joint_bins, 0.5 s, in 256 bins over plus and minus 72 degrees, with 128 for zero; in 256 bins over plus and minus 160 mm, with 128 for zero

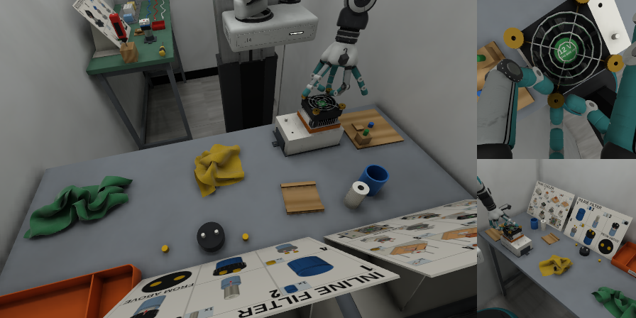R joints -34 15 134 -34 31 -123, 421 156 150, 21 -20 -96, -97 -12 -19, 24, tips 0 -20 132, 113 -37 129, 12 16 132, -12 17 132, -113 -36 129. Torso joints 774. Base. Camera 979 -234 578, -64 9 -76, 20 98 -6

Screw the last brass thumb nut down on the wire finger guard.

128 128 128 128 129 60 25 128 132 128 128 128 128 126 126 128 130 125 128 128 128 128 128 128 128 128
